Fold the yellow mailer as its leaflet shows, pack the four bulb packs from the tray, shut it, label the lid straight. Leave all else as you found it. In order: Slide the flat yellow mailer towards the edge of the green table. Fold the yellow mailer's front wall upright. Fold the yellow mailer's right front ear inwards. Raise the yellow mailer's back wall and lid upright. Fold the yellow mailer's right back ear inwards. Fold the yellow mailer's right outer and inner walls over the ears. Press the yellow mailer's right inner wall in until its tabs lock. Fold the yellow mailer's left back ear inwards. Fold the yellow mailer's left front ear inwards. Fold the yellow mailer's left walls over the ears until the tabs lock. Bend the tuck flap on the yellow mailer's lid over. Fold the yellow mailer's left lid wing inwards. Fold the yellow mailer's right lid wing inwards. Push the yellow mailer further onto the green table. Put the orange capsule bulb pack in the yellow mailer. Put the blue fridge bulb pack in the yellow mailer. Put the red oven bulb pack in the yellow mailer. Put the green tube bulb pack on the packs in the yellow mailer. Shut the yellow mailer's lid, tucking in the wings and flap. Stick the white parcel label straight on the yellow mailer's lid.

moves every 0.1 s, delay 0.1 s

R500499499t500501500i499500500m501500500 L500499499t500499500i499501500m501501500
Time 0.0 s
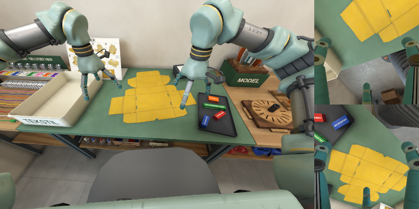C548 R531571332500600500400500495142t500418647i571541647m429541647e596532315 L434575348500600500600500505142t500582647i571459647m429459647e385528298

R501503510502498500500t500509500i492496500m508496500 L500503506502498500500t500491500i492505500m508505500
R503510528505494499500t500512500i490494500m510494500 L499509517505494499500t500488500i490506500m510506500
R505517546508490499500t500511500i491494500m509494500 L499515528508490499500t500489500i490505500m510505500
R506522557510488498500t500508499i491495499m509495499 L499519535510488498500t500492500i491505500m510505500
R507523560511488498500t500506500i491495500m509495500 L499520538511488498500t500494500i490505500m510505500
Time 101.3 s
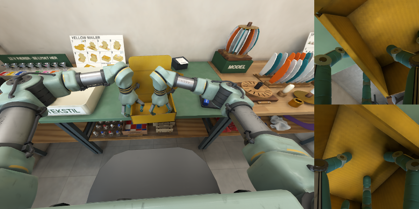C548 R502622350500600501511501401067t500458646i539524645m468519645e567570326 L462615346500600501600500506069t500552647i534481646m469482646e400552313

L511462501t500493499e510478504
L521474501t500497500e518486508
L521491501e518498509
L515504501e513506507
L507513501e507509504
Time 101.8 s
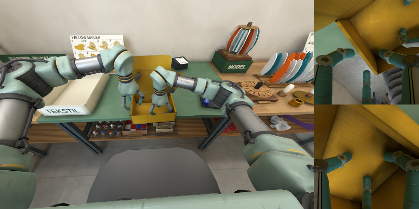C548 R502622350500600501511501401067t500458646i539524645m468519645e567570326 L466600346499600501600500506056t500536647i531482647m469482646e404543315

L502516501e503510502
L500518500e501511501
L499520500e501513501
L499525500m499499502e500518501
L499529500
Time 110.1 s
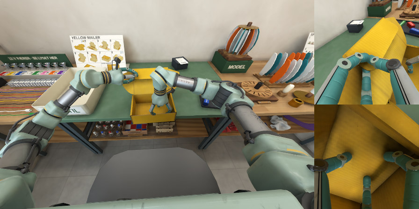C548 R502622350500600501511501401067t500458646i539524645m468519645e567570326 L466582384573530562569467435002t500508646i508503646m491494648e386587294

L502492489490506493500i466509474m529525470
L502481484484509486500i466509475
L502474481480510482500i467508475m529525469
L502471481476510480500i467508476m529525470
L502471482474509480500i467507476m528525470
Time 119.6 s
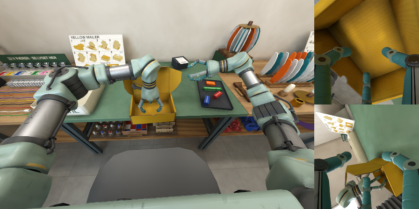C548 R548585393412540527505563422070t500457647i537522647m463521647e602578308 L490611346499600499491501600069t500543647i537479647m463479647e424553321

R468504513503497503500 L502531504e507526499
R463500502501494501500 L500525502
R467499497501494500500 L499519501
R478498497
R489500499500498500500 Lm499500501
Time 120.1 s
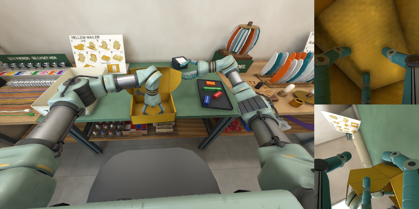C548 R537587400410534526504566425070t500457647i537522647m463521647e591578315 L492622349500600500491500600070t500543647i538478646m464478646e427561321

hold
Lm498501501
Lm498501502
Lt500502501m498502502
hold
Lm497502502
R498499500 Li498502502
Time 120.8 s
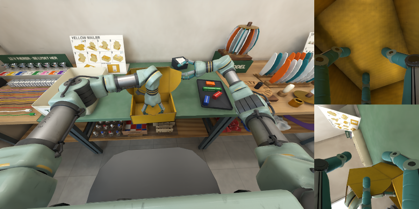C548 R535587400409534524505566425070t500457647i537522647m463521647e590577317 L492622350500600500491500600070t500542646i538477646m464477646e428562322

Lm497503502
Lt500503501
hold
Li498503503m496503503
hold
R499499498
R500497488500499500500
R500494477500498499500 Lm495502502
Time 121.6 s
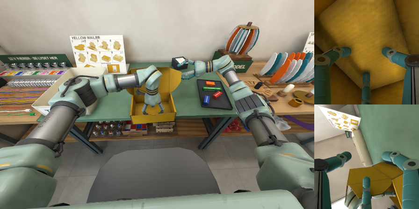C548 R534587400409534524505566425070t500457647i537522647m463521647e590577317 L492622350500600499491501600070t500543647i538478647m464478647e428561322

R501491467e523519481
R501490463500498500500e525520477 Li498502501
R500492461e525521475 L498517500t500503500m494503501
R498494460e524519475
R493496460m497502501
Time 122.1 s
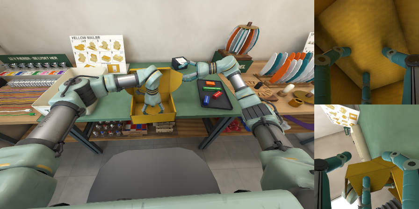C548 R535584389409534523507566426068t500457647i537522647m465520646e598584309 L492622350500600499491501600070t500543647i538478647m464478647e428561322

R488498463
R480498469 Lm493502501
R473498476m496503500
R467497486
R462497494 Lt500502501m493502502
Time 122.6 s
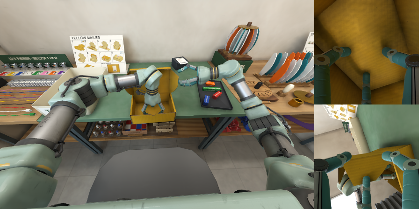C548 R530583376409534522507566426069t500457647i537522647m465520647e604590302 L492622350500600499491501600070t500543646i538478646m464479646e428561322

R460497502m495503500
R461497507
R471498507 Lm492502502
R483499505
hold
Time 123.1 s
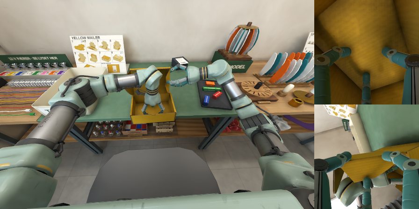C548 R516582375409534522507566426071t500457647i537522647m462523646e598592306 L492622350500600499491501600070t500543647i537478646m464478646e428561322

Rm498499501
Rm499499501
Rm500498501
Ri499499499 Lm491502502
Rm501498500
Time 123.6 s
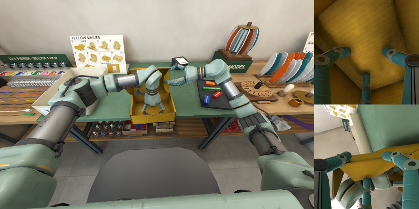C548 R515582376409534522507566426072t500457647i538522647m460523647e597592306 L492622350500600500492500600070t500543647i537478647m464478646e428561322

R506499500m501498500 Li497503501
R519498500m502497500
R531498503t500500499
R537499508m502497499
R537501516m502498499 Lm491502502
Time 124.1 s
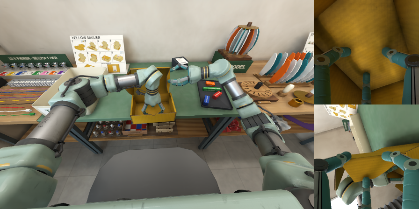C548 R521582376409534522507566426070t500457646i537521646m462521647e599591305 L492622350500600500492500600070t500543647i537478646m463479646e428561322

R535502523 Lm490502502
R537502524t500500501i500501501m501501500 L498513500
R543502520m500502500 L498505500
R551501512500500498500 L498500501502500500500t500503500
R558501503500499495500 L499495504505500501500i498503501
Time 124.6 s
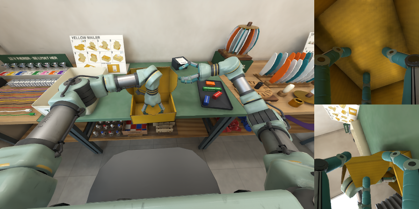C548 R536583383409534522507566425070t500457647i537522647m464521646e602586305 L492622350500600499492501600070t500543647i537478647m463479647e428561322

R559500496501496487500 L499493507510500501500t500501500
R556500491501492477500 L499492510514500501500t500498500i500502500
R552500488501489468500 L498492513516500501500i502499499m498502500
R548500488501487463500 L497493514517500501500i502498499m504499499
R547501488501487460500 L496495517515500501500m508498499
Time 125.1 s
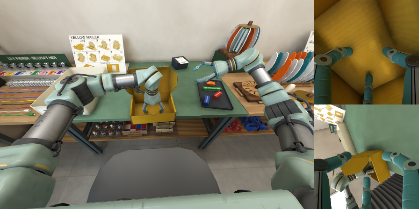C548 R558584381418555515529563428070t500457647i537522647m463522646e610572303 L491620353499599513492487599073t500544647i536481647m454481648e426559321

R548503488501486460500 L497496519512500501500m507498499
R550508488502484461500 L497497526
R551513488503481462500 L497498533m502500499
R552519487504478464500 L496498541
R553524487504475465500 L495499548501500500500
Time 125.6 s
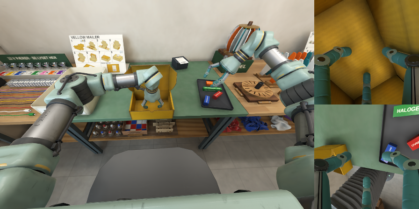C548 R576588377450587504566541438070t500457647i537522647m463522646e611553305 L491619362498597525492475596070t500543647i537479647m462479647e426558321

R555528486504473466500 L494498552
R556531485504472467500e509499492 L494499553
R547526487503477473500 L494498549
R530517491502485482500 L495499542
L497491526500500500500
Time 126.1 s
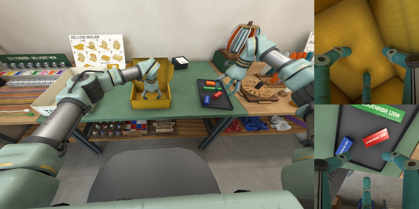C548 R600600371495600500595505470070t500457647i537522647m463522646e615549302 L489619383498597525492475596070t500543647i537479647m463479646e435558322

L498478504499500500500
R499499499500499499500 L500461484494500499500
L500447471486500498500
L494441467481498495500
R499498498 L483442468480494489500
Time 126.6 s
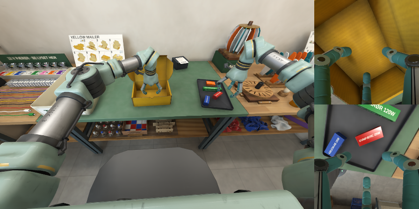C548 R603601371500600500597500474070t500457647i537522647m463522646e616549301 L489608383499598518492482598070t500543647i537479647m463479646e439551322

L465450471485489482500
L446460474491484475500e418506486
L432468475496480470500
L424473476499477468500
L426475478500477467500
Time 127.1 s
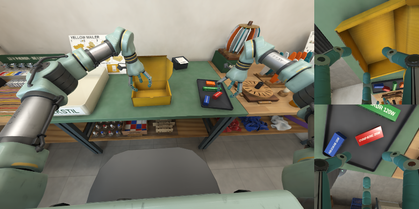C548 R602601371500600500597500474070t500457647i537522647m463522646e615549301 L473591372525597504474503596070t500543647i537479647m463479646e417546319

L433477479500478466500
L445480482501482464500
L457482484501485462500
L466484486502488460500
L472486487502490459500
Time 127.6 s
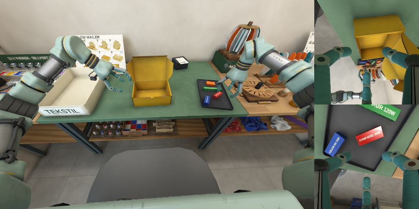C548 R603601371500600500597500474070t500457647i537522647m463522646e616549301 L452582366564575516455520587070t500543647i537479647m463479646e385562301

L476486487503491459500
L478487488503491459500
L479486487503491458500e495558461
L480487487502491458500e503560462
L480487487502491458500e510561464
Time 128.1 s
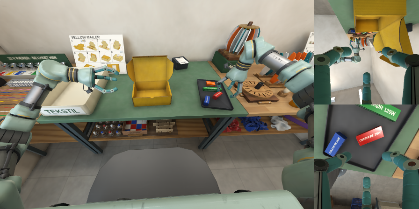C548 R603601371500600500597500474070t500457647i537522647m463522646e616549301 L444576362591530528461542582070t500543647i537479647m463479646e375583284

L481487487503491458500e518561466
L484490488502492465500e520552473
L489493492502495477500e516534483
hold
hold
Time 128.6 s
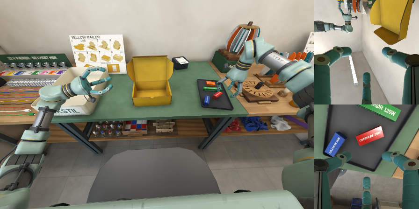C548 R603601371500600500597500474070t500457647i537522647m463522646e616549302 L438571358592486537475555580070t500543647i537479647m463479646e380604271

L500499499500500499500
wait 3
R500498498 L500499498
L499498497
hold
R500498498
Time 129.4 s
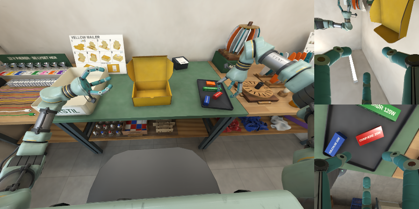C548 R603601371500600500597500474070t500457647i537522647m463522646e616549302 L437571358591484537476555580070t500543647i537479647m463479646e380605270

L500499498
hold
hold
Le497496500
Le489488498
Le481479496
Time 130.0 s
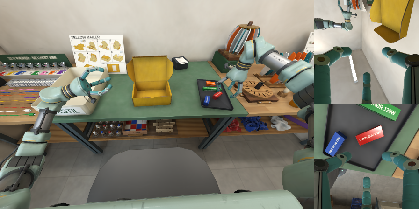C548 R603601371500600500597500474070t500457647i537522647m463522646e616549301 L437571357591485538476555580070t500543647i537479647m463479646e380605270

Le478474496
Le478472496
Le479471497
Le481470498
Le483470499
